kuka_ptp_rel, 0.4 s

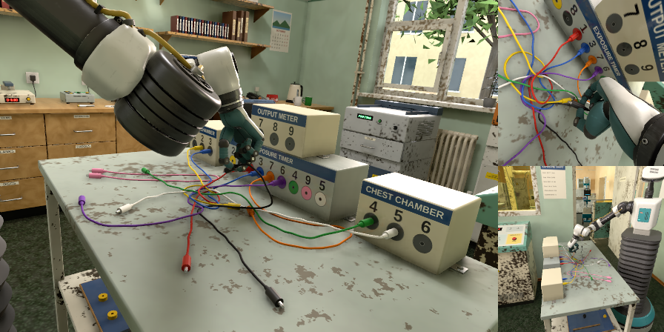R joints -2 53 108 32 -98 47, 345 -501 888, -42 5 -90, 69 -64 -35, 1, tips 18 35 106, 19 57 108, 6 45 63, -10 43 56, -22 42 51. Torso joints 373. Base. Camera -369 -572 1109, 96 5 -27, 8 -99 8

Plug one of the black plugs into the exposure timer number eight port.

PTP_REL {A1 2.43, A2 -6.36, A3 -2.84, A4 -14.64, A5 -5.45, A6 24.09}
GRIP(0.6)
